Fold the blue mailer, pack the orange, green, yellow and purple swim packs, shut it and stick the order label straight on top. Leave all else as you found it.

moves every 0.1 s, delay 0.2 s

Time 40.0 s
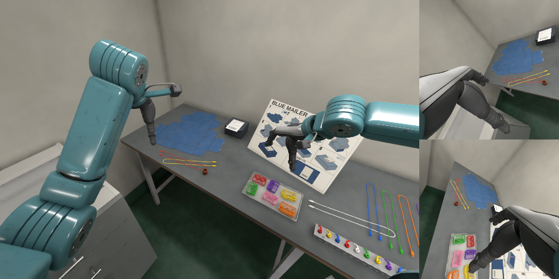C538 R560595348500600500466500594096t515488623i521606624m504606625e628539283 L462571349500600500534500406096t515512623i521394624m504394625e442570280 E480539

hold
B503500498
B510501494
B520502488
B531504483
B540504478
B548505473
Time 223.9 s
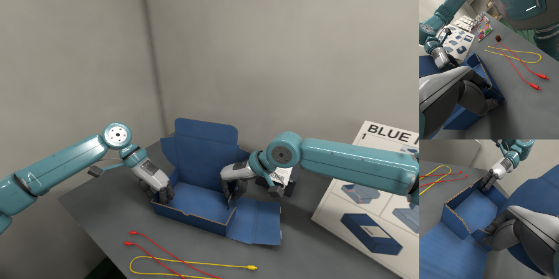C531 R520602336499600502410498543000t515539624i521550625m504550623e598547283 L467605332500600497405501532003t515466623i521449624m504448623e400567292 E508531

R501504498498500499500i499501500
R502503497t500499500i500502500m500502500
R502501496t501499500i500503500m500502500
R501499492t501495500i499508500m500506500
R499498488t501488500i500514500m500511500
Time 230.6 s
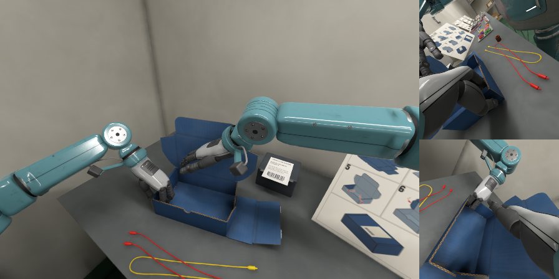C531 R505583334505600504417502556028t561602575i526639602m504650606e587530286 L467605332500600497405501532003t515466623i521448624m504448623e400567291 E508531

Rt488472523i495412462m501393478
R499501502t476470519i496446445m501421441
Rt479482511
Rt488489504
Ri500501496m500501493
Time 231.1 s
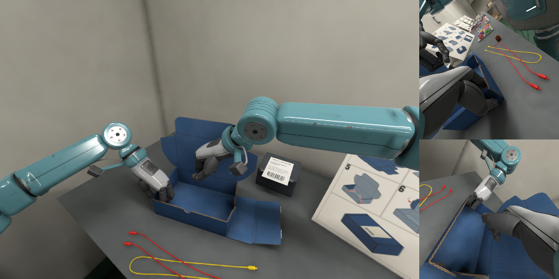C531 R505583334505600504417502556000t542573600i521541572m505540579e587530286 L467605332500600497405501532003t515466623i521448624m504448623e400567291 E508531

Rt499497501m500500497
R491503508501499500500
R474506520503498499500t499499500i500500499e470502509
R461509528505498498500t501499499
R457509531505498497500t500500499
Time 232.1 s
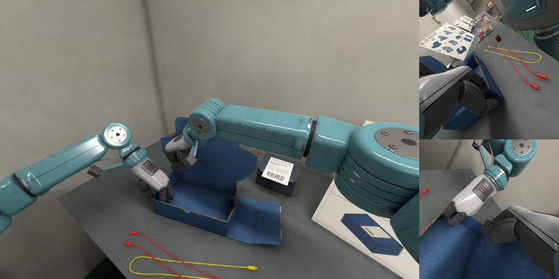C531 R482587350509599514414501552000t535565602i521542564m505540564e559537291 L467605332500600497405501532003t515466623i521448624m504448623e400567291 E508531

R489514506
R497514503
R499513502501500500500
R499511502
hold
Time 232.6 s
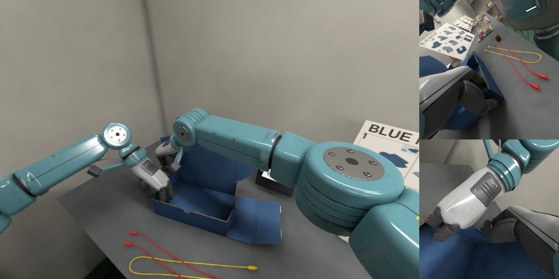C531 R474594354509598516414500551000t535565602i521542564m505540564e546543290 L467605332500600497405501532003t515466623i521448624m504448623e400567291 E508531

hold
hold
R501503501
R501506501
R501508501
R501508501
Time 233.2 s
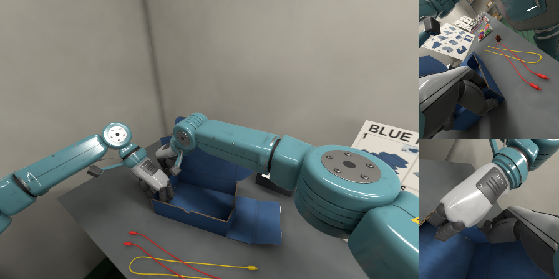C531 R474596354509598517414500551000t535565602i521542564m505540564e546545290 L467605332500600497405501532003t515466623i521448624m504448623e400567291 E508531

R501509501
R502512501
R502514501
R502516501t500498502
R501518502
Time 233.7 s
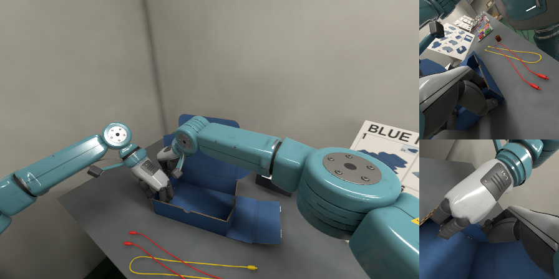C531 R475598354509598517414499551000t534567600i521542563m505540564e547546291 L466605332500600497405501532003t515466623i521448624m504448623e400567292 E508531

R501518502
R501519502
R501519502t500496504
hold
Rt499495505
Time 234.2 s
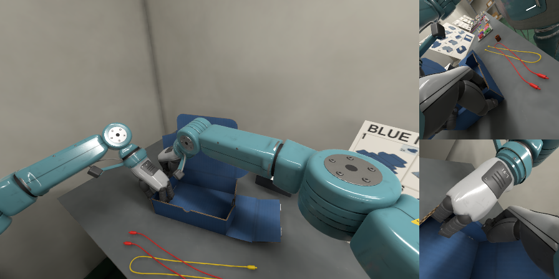C531 R475598355507598516414498551000t534569598i521543563m505540564e548547291 L466605332500600497405501532003t515466623i521448624m504448623e400568292 E508531

Rt499494506
Rt499494507
Rt499493507
L499513500t502480493i499514494m501506498
R501515502500500497500t499492508 L499507500t501493498i500505498m500502499
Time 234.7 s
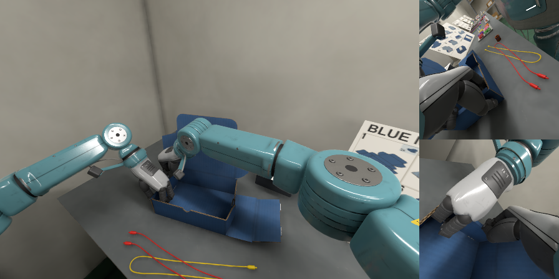C531 R475598355507598516414498551000t534568598i521543563m505540564e548547291 L466605332500600497405501532003t515466623i521448624m504448623e400568292 E508531

R501512501 L499502500499501500500t500501500i500499500m500499500
R502507501499500498500t500492508e499506500 L499501500t500501500
R503503501t500492508e500506500 Lt500501500i499499500m500498500
R504498500t500491508 Lt500502500i500499500m500498500
R507491497500501499500 L499501501t500505500i500494500m500493500
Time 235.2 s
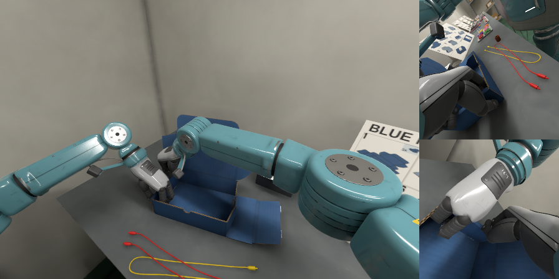C531 R475598354507599515414499551000t534566601i521542563m505540564e548547290 L466605331500600496405501533007t515468623i521446625m503446624e400567291 E508531

R512483493499502500500 L501499505501499501500t500505501i500490500m500491501
R516478488498503501500t500499500 L502497510501498500500t500502501i500489500
R522477482496505502500t500506495 L503497512501498500500t500499501i500495500
R528478476495506502500t500507494 L503497513501498500500
R532480472494508503500e545483497 L504497513502498500500m501500500
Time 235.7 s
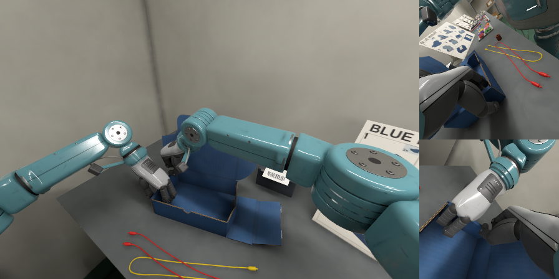C531 R480591351508599513415500553000t534558608i521542563m505540564e555543291 L467604333500600497405501531021t515472623i521436625m503437625e401567292 E508531

R534481470493509503500e545483494 L503497512502498500500
R535483469492510503500e544486491 L502499507501498500500
R533485471492509503500e539490490
R522490482495506502500
R508496493
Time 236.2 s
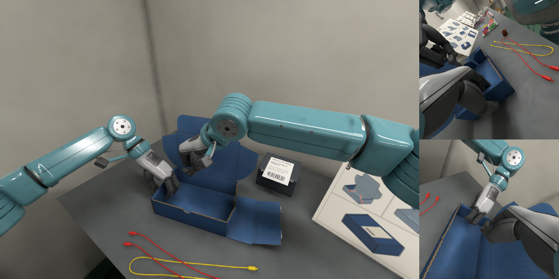C531 R496581336503600503424501565000t534564603i521542563m505540564e579535289 L468602339500600499404500528020t515471624i521435625m504436625e405566294 E508531

hold
hold
L500500500
R500501500
hold
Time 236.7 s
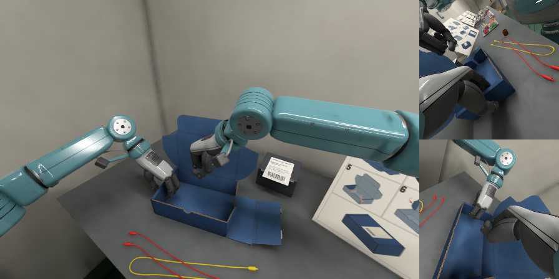C531 R501578331502600498428502569000t534564603i521542563m505540564e585534287 L468603339500600499404500528020t515471624i521435625m504436625e405566294 E508531

R500501499
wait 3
Rt500500501i500497504m500500501
Rt499488510i500494525m500498512
Rt497462522i501512552m500510541
Rt490441521i502550558m499541557
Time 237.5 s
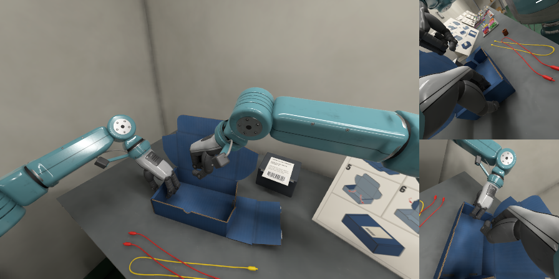C531 R501578331502600498428503569000t534564603i521542564m505540564e585534287 L468603339500600499404500528020t515471624i521435625m504436625e405566294 E508531

Rt486444511i502566537m499565546
Rt487458500i500550509m499556521
Rt489477495
Rt493489497i499509498m500511499
hold
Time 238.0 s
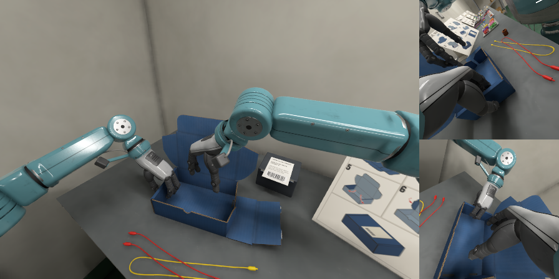C531 R501578331502600498428503569083t522498626i522597627m504595626e585534287 L468603339500600499404500528020t515471624i521435625m504436625e405566294 E508531

hold
hold
R506501496500508502500 L501500500t500496500i500503500m500504500
R512502491499515503500 L501499500501500500500
R515502489499518504500 Li500503500m500504500
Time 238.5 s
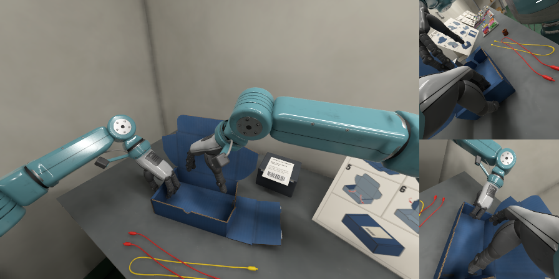C531 R501578331502600498428503569096t515487623i521606624m504606626e585534287 L468603339500600499404500528020t515471624i521435625m504436625e405566294 E508531

R515502489500519504500 Lt500497500i500503500m500504500
R515502489500519503500 Lt500497500i500503500m500504500
R515502490499519503500e511495494 Lt500497500i500503500m500504500
R514502490499519503500e511494494 Lt500497500i500503500m500499500
R514502489499519504500 Lt500502500i500503500m500499500
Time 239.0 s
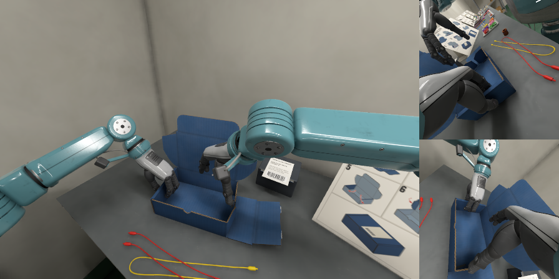C531 R508579325495600498452499588096t515487623i521606624m504606625e593533284 L468602339500600500404500528010t515466624i521440625m504441625e404566294 E508531

R514502489499518504500 Li500504501
R515503489499518503500 Lt500499500i500500501
R515503489499519503500 Lt501487496i500506497m500504498
R514502489499519503500 Lt503475490i499513493m500508496
R514502489499519503500 L498500502t504468485i499520490m500511495
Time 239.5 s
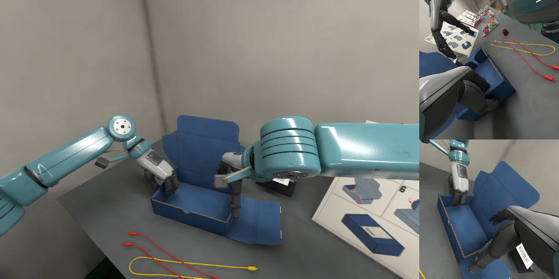C531 R515580320487599500484498599096t515487623i521606624m504606625e598532281 L468602339500600500404500528010t515467624i521443626m504441625e404566294 E508531

R514502489499518503500e503498498 L495500503t504471486
R514503490500518504500e502499498 L494500504
R515505490500518504500e503500498 L493500503
R516508489500518504500 L494499503
R516510489501518505500 L494500503
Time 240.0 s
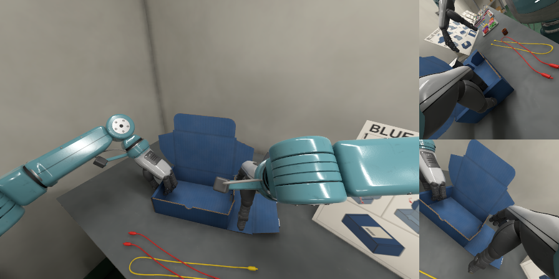C531 R523581314481598505518499598096t515487623i521606624m504606625e600531280 L467602340500600500404500528003t514462623i516444624m503444624e404566294 E508531

R516513490502518505500 L497503503
R516515490502518505500 L499506501
R516517490503518506500 L500507500
R516518491503518506500 L500510500
R516518491503517506500e504514499 Lt503472487i503520491
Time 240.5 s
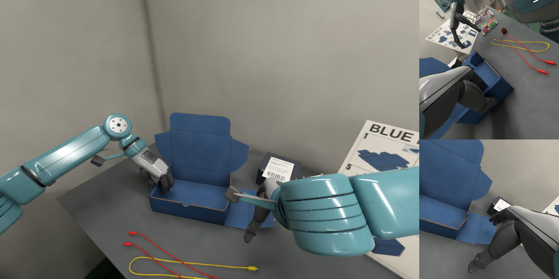C531 R530586310476596513546499589096t515487623i521606624m504606625e603535279 L465603341500600500404500528003t514462623i516444624m503444624e404566294 E508531

R515519491503517506500e504514499
R513520493503516506500
R511523494503514506500 Li498519491
R506527496502511506500
R502528498502507505500
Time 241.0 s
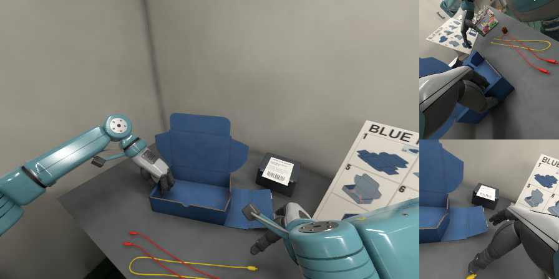C531 R539596305471591529574502568096t515487623i521606624m504606625e605544279 L465603342501600501404500527003t516462623i523444625m504444624e404566294 E508531

R500518499502504503500
hold
R499501501500500500500
R499500501
hold
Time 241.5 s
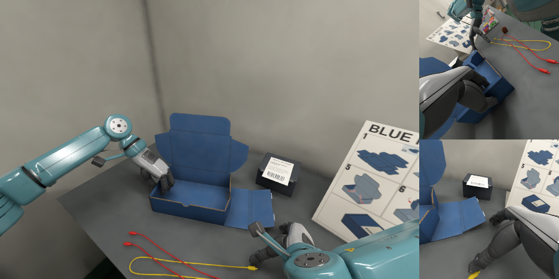C531 R540606304468588536581505558096t515487623i521606624m504606625e605554278 L465603342500600501404500527003t516462623i523444625m504444624e404566294 E508531

hold
hold
hold
hold
hold
hold
hold
hold
hold
hold
hold
hold
hold
hold
Lt500472486
hold
hold
hold
hold
hold
hold
hold
hold
hold
hold
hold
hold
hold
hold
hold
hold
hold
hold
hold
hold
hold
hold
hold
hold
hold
Lt499472487m501509495
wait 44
Lt500471486i497520490m501508496
hold
hold
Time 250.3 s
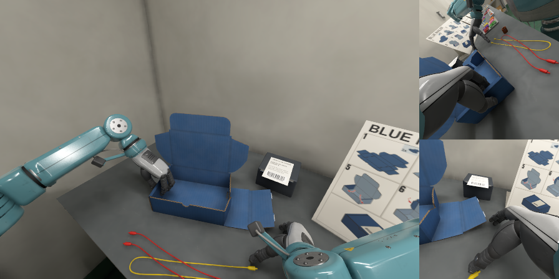C531 R540606304468588535581505559096t515487623i521606624m504606625e605554278 L465603342500600501404500527003t516462623i523444625m504444624e404566294 E508531

hold
Li498519491m499507497
hold
hold
Li491521489m500510496
hold
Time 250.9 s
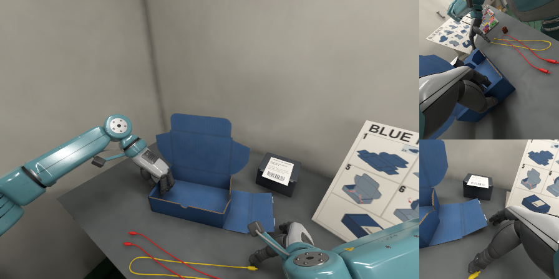C531 R540606304468588535581506559096t515487623i521606624m504606625e605554278 L465603342500600501404500527003t516462623i529446624m505443624e404566294 E508531

L499508499
L499506501500500500500t503471486i497519491m501511495
L499504501500501500500
L499504500500503500500i499518492
L500504500500504500500t506472487i501517492m499510495
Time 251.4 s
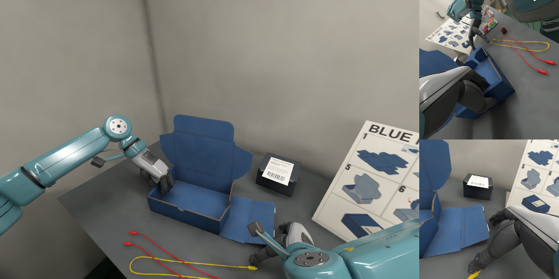C531 R540606304468588535581505559096t515487623i521606624m504606625e605554278 L465603342500600501404500527003t512462623i521444624m505442625e404566294 E508531

L500504499500504500500
L500504499500505501500
L499504498499505501500i497520490m500511494
L499504498499505501500
L499504498500505500500t506471486
